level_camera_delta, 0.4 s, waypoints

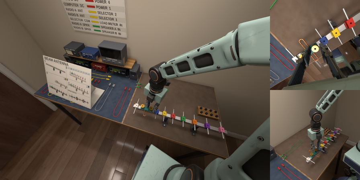R 100 544 299, 1 100 0, 78 0 -62, 33. Head 33 52. Camera 675, 0 78 62, 100 0 0

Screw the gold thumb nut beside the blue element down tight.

R500501500499449500483 E499500
